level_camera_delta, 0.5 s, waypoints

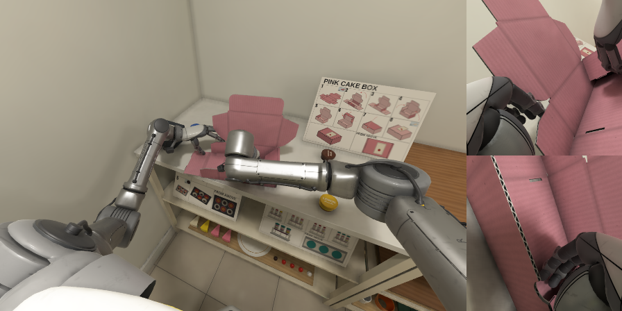R 97 542 458, 48 85 -19, -6 25 97, 60, tips 12 12 134, 25 89 135, 7 89 136, -11 90 131. L -93 527 620, 50 85 16, -79 53 -31, 94, tips 10 2 134, 24 -103 137, 7 -113 135, -12 -113 131. Base. Head 25 43. Camera 1434, 0 69 73, 100 0 0

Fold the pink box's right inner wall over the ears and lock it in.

R500504503499500500472t501519497i499490499m500494499r499492500 L502509500500500497503t500503500i500500500m500500500r500500500 B500500500 E499500
